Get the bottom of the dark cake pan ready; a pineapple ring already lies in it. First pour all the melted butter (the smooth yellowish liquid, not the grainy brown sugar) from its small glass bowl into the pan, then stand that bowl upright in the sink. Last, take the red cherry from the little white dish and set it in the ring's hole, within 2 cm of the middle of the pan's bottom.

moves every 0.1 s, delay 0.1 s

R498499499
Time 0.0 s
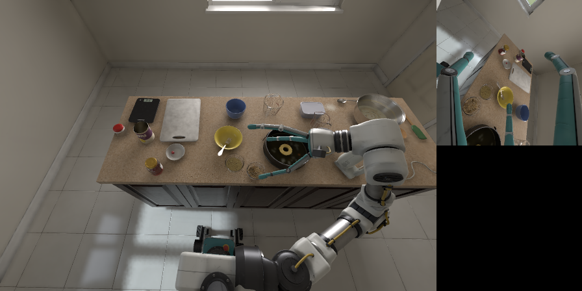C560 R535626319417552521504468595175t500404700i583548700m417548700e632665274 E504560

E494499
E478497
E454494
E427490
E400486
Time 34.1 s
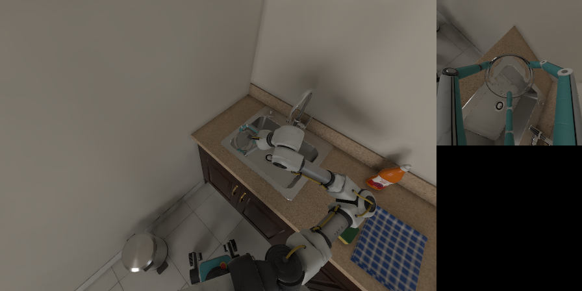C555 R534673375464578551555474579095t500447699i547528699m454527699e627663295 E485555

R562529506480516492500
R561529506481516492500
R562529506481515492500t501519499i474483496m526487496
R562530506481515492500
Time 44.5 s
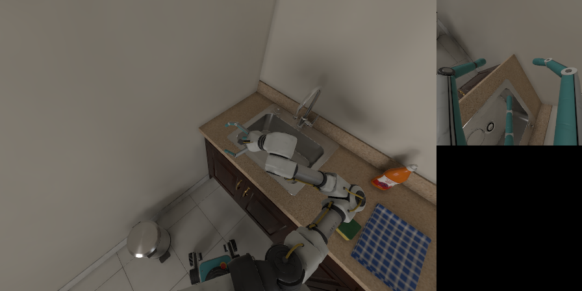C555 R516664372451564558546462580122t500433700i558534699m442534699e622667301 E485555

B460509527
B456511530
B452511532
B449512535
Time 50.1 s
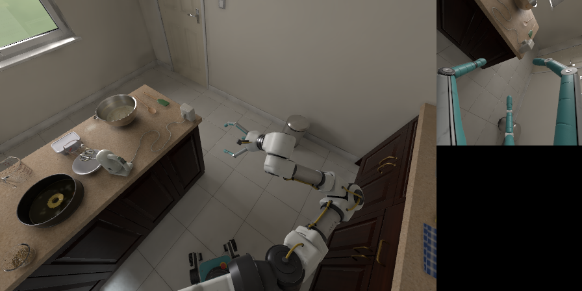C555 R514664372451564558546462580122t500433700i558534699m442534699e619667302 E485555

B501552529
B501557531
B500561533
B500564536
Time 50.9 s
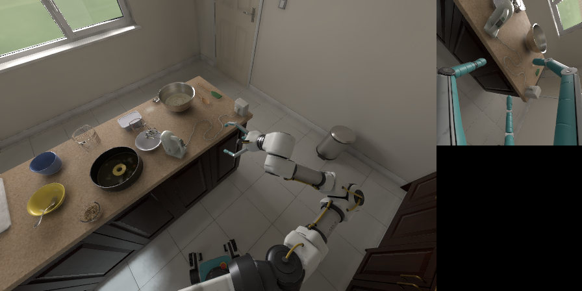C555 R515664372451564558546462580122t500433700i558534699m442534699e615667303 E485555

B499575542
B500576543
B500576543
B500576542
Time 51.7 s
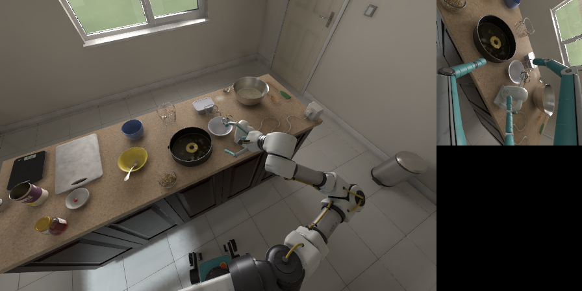C555 R515664372451564558546462580122t500433700i558534699m442534699e617667302 E485555

B500568538
B500564536
B500561534
B500557532
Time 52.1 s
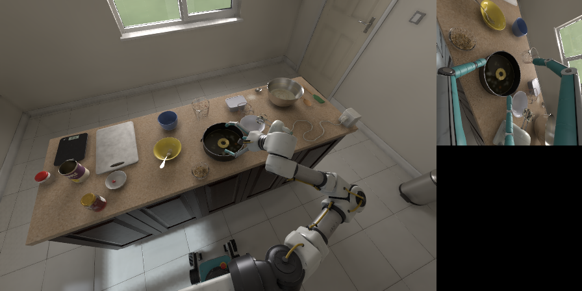C555 R516664372451565558546462580122t500433700i558534699m442534699e619667302 E485555

B500553529
B500548527
B500543524
B501537521
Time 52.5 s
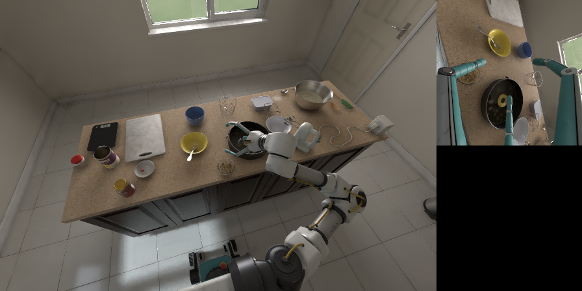C555 R517664372451565558546462580122t500433700i558534699m442534699e624666301 E485555

B501532518
B500526515
B500520511
B500514508
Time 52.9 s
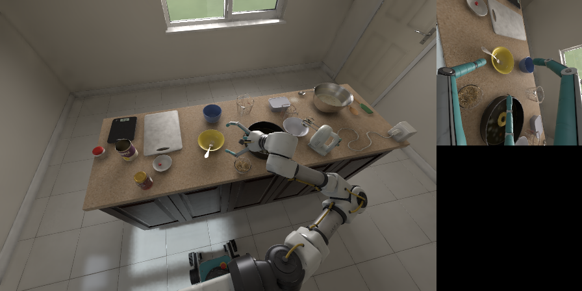C555 R517664372451565558546462580122t500433700i558534699m442534699e625666301 E485555

B500508505
hold
hold
R490502498499500499500t500502500i498499500m502499500
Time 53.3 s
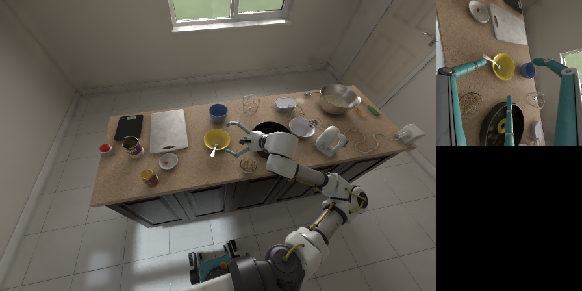C555 R518664373451565559546462580122t500433700i558534699m442534699e625666301 E485555

R477505498497500497500t500507500i493496500m507496500
R459509498495499495500t500512500i489494500m511493500
R446512499493499493500t500512500i489494500m511493500
R437515498492499492500t500512500i489494500m511494500
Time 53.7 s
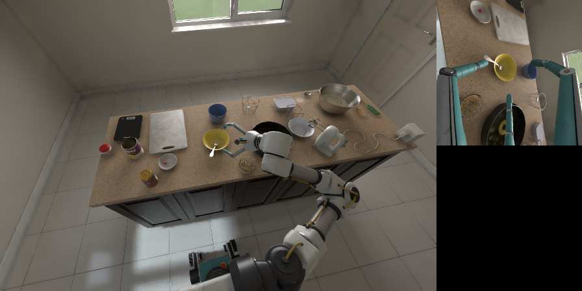C555 R511666372452567557545464581106t500441700i551530699m449530699e617668307 E485555

R432517498491499491500t500512500i489494500m511494500
R430518497491499491500t500512500i489494500m511494500
R430518497491499491500t500512500i490494500m510494500
R430518497491498491500t500512500i490494500m510494500
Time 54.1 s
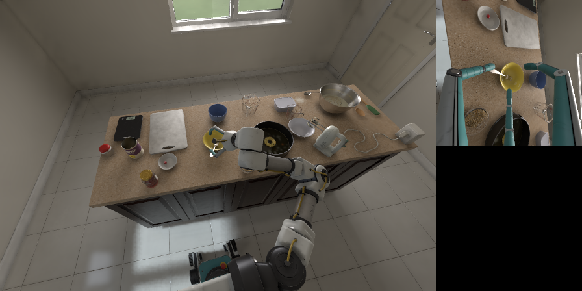C555 R492672372457576549541468585073t500457700i537522699m463521699e596670325 E485555

R431518497491498491500t500512500i490494500m510494500e430492529
R430519498491498491500t500512500i490494500m510494500e434483524
R431519498491499491500t500511500i490494500m510494500e438476519
R431519498491499491500t500505500i496498500m504498500e436477515
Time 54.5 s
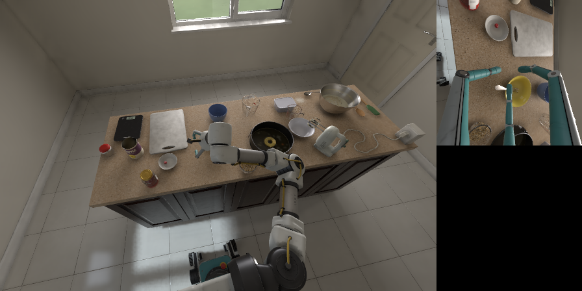C555 R472679371464585540536473589042t500473700i524514699m476514699e573667336 E485555

R431519498491499491500t500503500i496498500m503498500
R431520498491499491500t500504499i497498499m504498499
R430521498490498491500t500507498i492495498m508495498
R431524498489498490500t500501500i500499500m501500500
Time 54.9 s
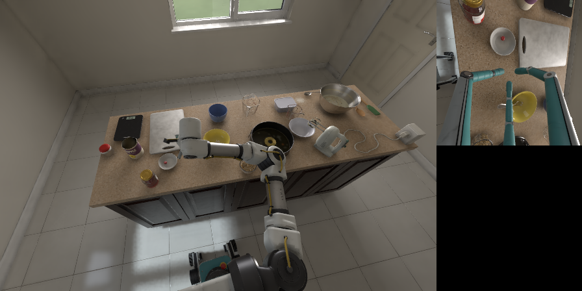C555 R451685370473592530533479592027t500481699i518510699m482510699e552660340 E485555

R433526499489498490500t500497501i502501501m498501501
R439534500490498490500t500496501
R448543501491499491500i501501501
R463550503493499493500e454511486
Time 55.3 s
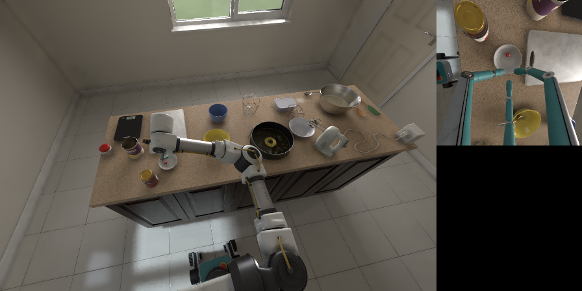C555 R431694369483597517529488595026t500481699i517510699m484509699e527658338 E485555

R477553504e471518491
R488548504498500498500e486518495
R494538503499500499500
R496524501
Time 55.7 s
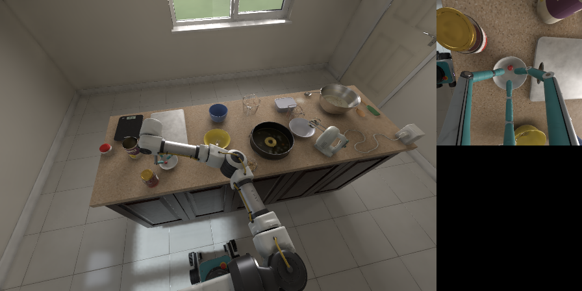C555 R423710370490599511528492596027t500480699i517510700m484509699e515662335 E485555

hold
hold
hold
hold
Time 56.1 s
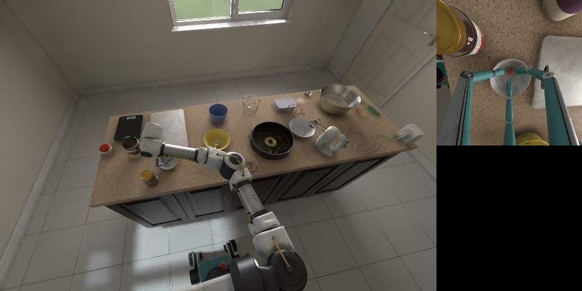C555 R422716371490599510528493596027t500480699i517510700m484509699e514664334 E485555

hold
R499501499
R499503500
R499505501
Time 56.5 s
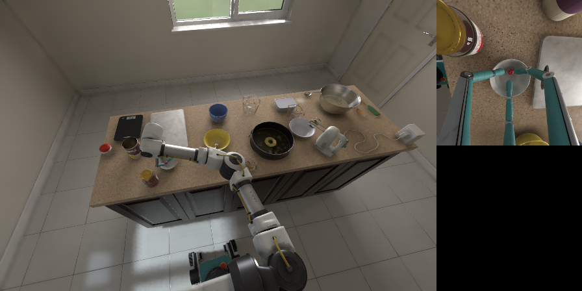C555 R422716371490599510528493596027t500480699i517510700m484509699e514664334 E485555

R500506501
R500507501
R500507501
R499507501
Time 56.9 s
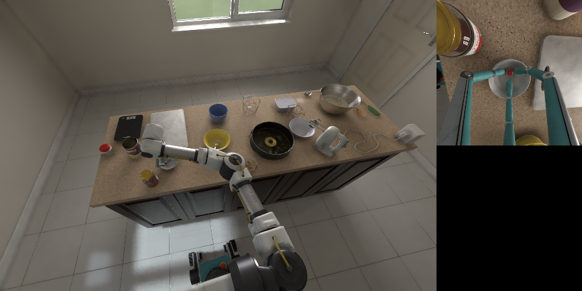C555 R422718371490599510528493596027t500480699i517510700m484509699e514665334 E485555

R499507500
R499507500
R499507500
R499507500
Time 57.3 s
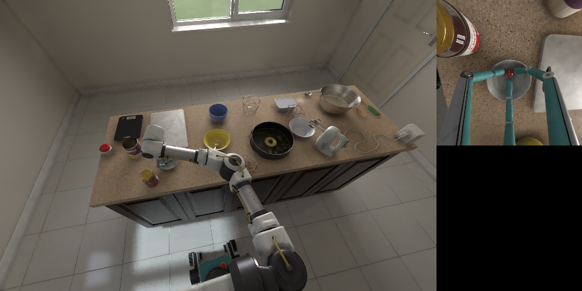C555 R422721372490599510528493596027t500480699i517510700m484509699e514667334 E485555

R499507499
R498507499
R499507499
R499499499
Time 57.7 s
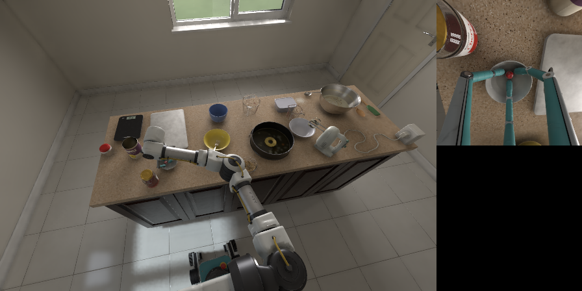C555 R421723372490599510528493596026t500481699i517510700m484510699e514668334 E485555

Rm499500501
Rt500499501
hold
hold
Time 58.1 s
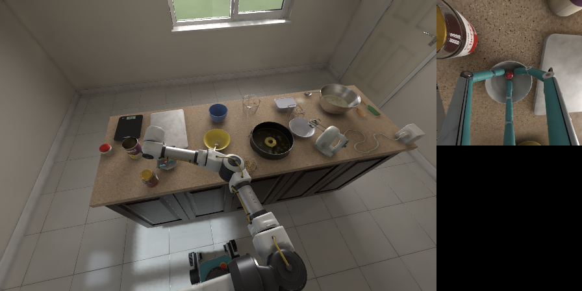C555 R421723372490599510528493596027t500480699i517510700m483509699e513668333 E485555

Rm499501500
Rt500504500i497498500m503499500
Rt500505500i495497500m505498500
Rt500506500
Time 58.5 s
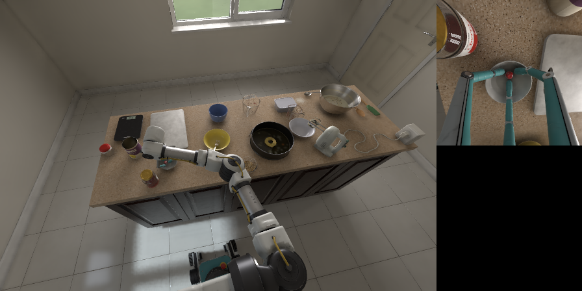C555 R421723372490599510528493596026t500481700i517510700m483510700e514668334 E485555

R499500499t500505500i495497500m504497500
Rt500506500i495497500m504497500
Rt500502499i497498499m502498499
Rt500506497i492495496m508495496
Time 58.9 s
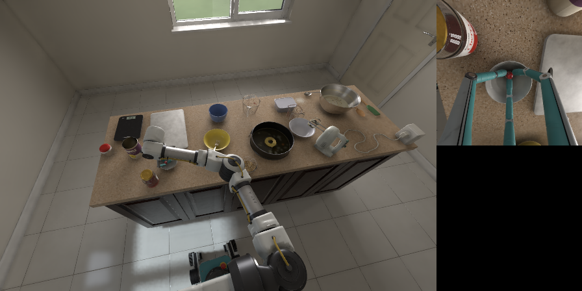C555 R421723372490599510528493596016t500487700i513507700m488508700e513668334 E485555

Rt500507497i491494496m510494496
Rm509495497
R500500498i492495497
Rm508495497
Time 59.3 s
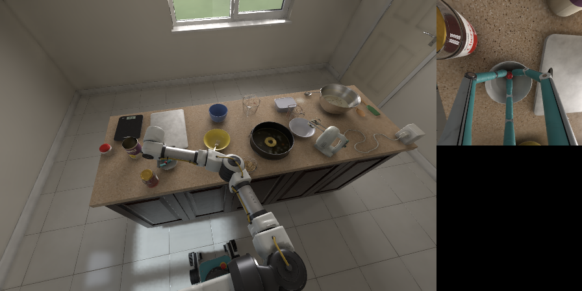C555 R421723372490599510528493596013t500487699i512506699m489507699e513668333 E485555

hold
hold
R499489499
R500476499
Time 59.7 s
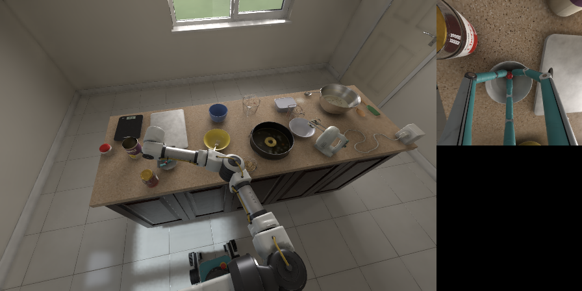C555 R421723372490599510528493596013t500488699i512507699m489507699e514668334 E485555

R505459500502500501500
R514448501504500502500
R532450504508500505500
R549459507512500507500e566496517
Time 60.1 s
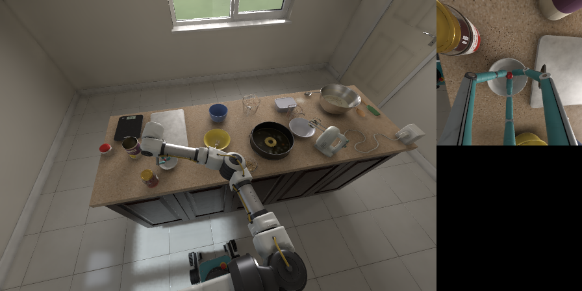C555 R423714373489599512528492596013t500487699i512507699m489507699e515664334 E485555

R563470510516500509500e585506516
R570477511518500510500e592511511
R572481510518500511500e593515504
R572483510518500511500e594517496
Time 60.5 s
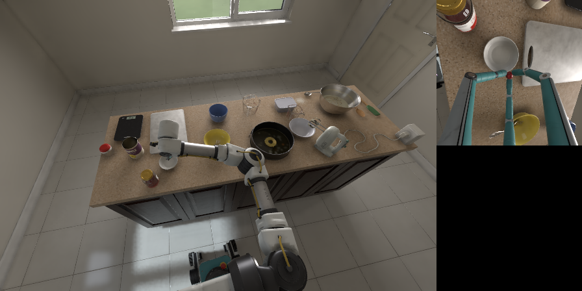C555 R439703377481594527529480593013t500487699i512507699m489507699e538664339 E485555

R571484510518500511500e592518489
R571484511519500511500e591517481
R571485511519500511500e590516474
R571485511519500511500
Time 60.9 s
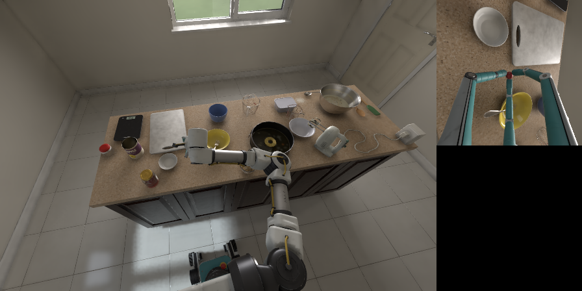C555 R460697382469584545533465588013t500487699i512507699m489507699e566669337 E485555

R571485511519500511500
R571485511519500510500
R571485512517500510500
R571487512515500508500e577498441
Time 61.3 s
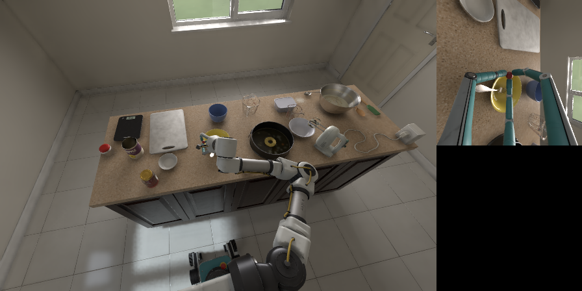C555 R482692387460569560538452579013t500487699i512507699m489507699e594675326 E485555

R571490514507500504500
R570494515500500498500
R569499517491500493500
R568502518485501490500
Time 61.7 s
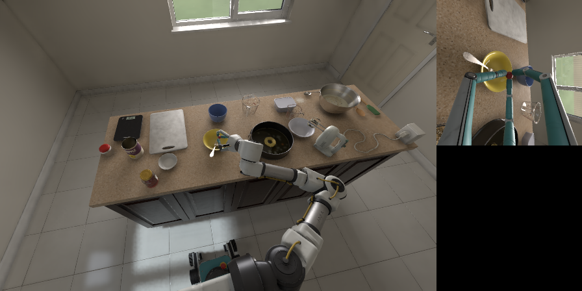C555 R500688392456559568541446574013t500487699i512507699m489507699e614673310 E485555

R567504519480501488500
R566503518479500487500i491495496m507495497
R566504517478500486500
R566504517478500486500e492485511
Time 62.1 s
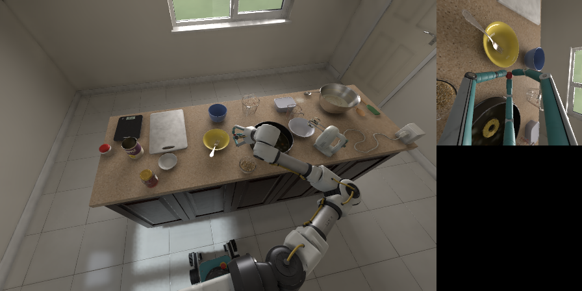C555 R525691399465575556536456582013t500487699i512506699m489507699e619666305 E485555

R565505517478500486500e487486516
R565505518478500486500
R565507518478500486500
R565510518478500486500
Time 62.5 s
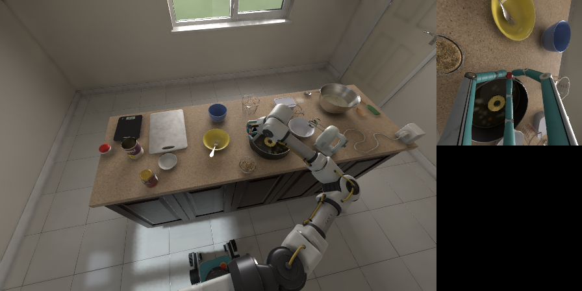C555 R547694403476590536530471591013t500487699i511507699m488507699e616662309 E485555

R562518517479500486500
R558528516481501487500
R551538514484501488500
R543544511487501490500
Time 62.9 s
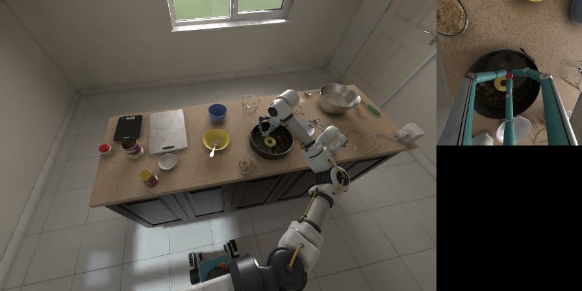C555 R568699408489598514527489596013t500487699i511507699m488507699e608660317 E485555

R534541508490500492500e482506513
R524533505493500494500
R515520503
hold
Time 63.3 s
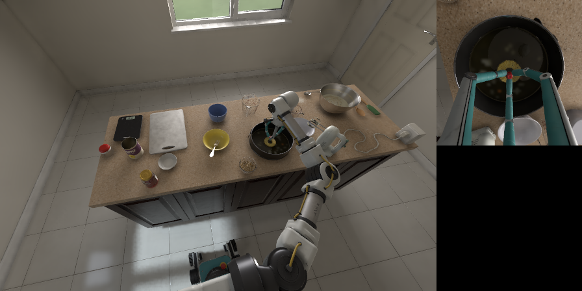C555 R580713410498600501527500596013t500487699i511507699m488507699e602661321 E485555

hold
R500500498500500499500
hold
hold
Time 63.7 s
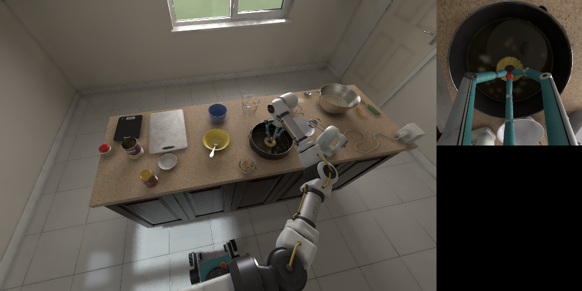C555 R582716411500600500527500596013t500487699i511507699m488507699e601662322 E485555

hold
R499500499
R498503499
R498505498
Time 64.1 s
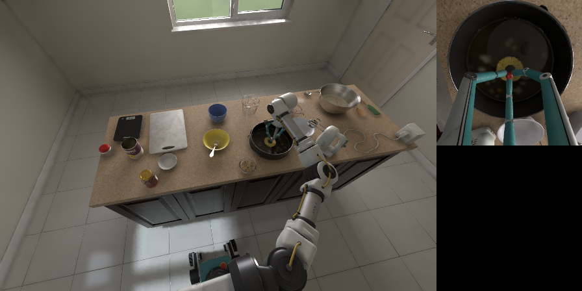C555 R582716411500600499527500596013t500487699i511507699m488507699e601662322 E485555

R498506498i493495497m508496497
R498506498
R498506498
R498507498
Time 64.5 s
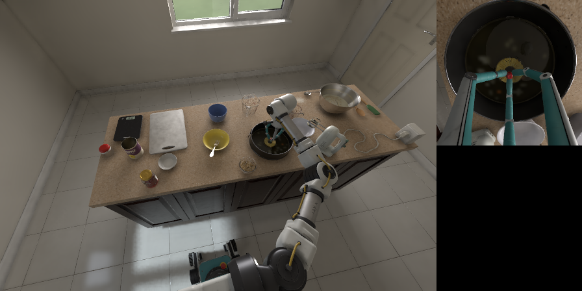C555 R582718411500600499527500596013t500487699i512507699m489507699e601663322 E485555

R499507498
R499506498
R499506498
R499506499
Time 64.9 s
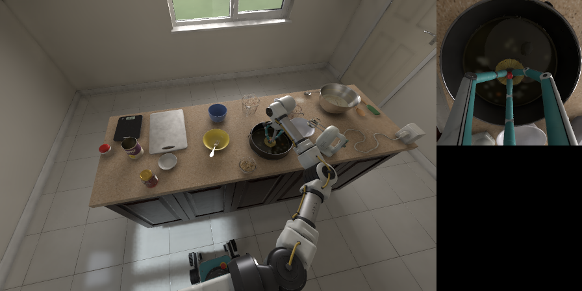C555 R582720411500600499527500596013t500487699i512506699m489507699e602664321 E485555

R499506499
R500506499
R499498498
hold
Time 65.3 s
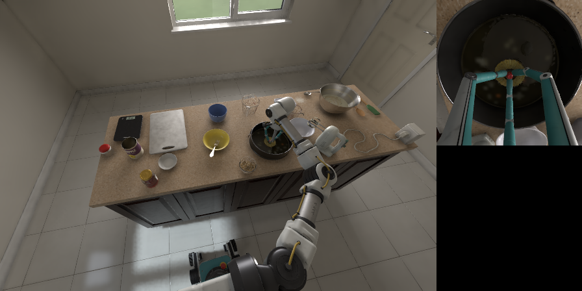C555 R582722411500600500527500596013t500488699i512507699m489507699e602665322 E485555

Ri491495497m507494497
hold
hold
hold
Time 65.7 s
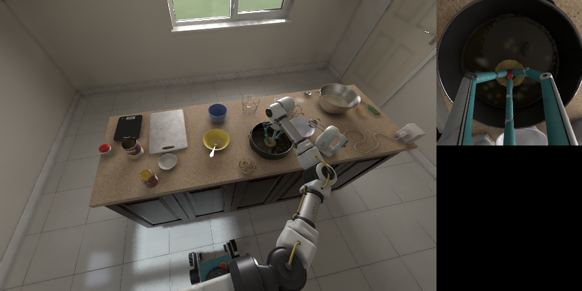C555 R582722411500600499527501596013t500488699i512507699m489507699e602665322 E485555

R500497499t500505499i493496498m506496498
Rt500504499i494496498m505496498
hold
R499497498
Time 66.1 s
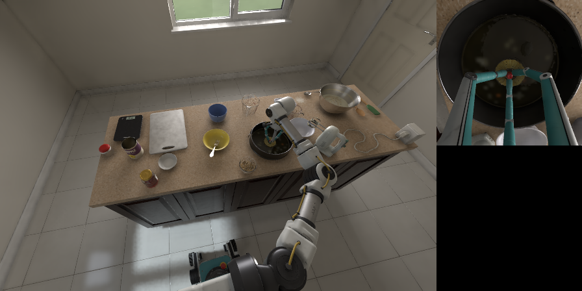C555 R582722411500600499527501596014t500487699i512507699m489507699e602664322 E485555

Rm505497498
hold
hold
hold
